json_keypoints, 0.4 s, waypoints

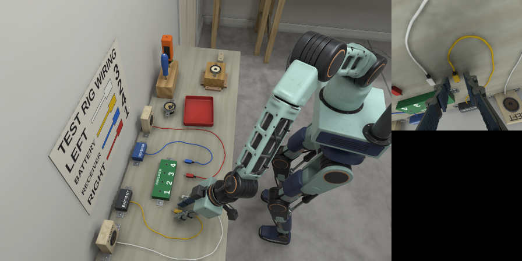R 453 496 32, 55 5 -83, -10 100 0, 32. Camera 310 846 902, 18 -60 -78, -95 -31 2
{"arm": {"points": [386.0, 490.0, 131.7, 455.1, 470.5, 32.1, 450.1, 522.4, 32.1]}}

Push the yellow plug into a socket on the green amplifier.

{"arm": {"points": [387.7, 488.9, 126.0, 456.9, 469.7, 26.3, 451.8, 521.6, 26.4]}}
